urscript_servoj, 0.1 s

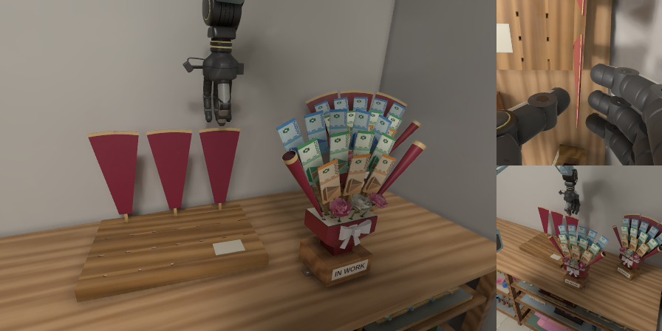R joints 8 63 5 66 -7 46 10, 934 -90 361, 10 -2 -99, 97 -21 10, 18, tips 0 -22 175, 30 20 178, 0 20 178, -30 19 178. Torso joints 822. Base. Camera 188 232 490, 82 -47 -33, -49 -87 3
servoj([0.1448, 1.1009, 0.0842, 1.1460, -0.1142, 0.7988, 0.1794])
rq_move(224)
set_thumb([0.000, -0.022, 0.175])
set_index([0.030, 0.020, 0.178])
set_middle([0.000, 0.020, 0.178])
set_ring([-0.030, 0.019, 0.178])
set_torso([0.822])
set_base([0.000, 0.000, 0.0000])

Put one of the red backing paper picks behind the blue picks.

servoj([0.1449, 1.0985, 0.0839, 1.1521, -0.1147, 0.7907, 0.1804])
rq_move(223)
set_base([0.000, 0.000, 0.0002])
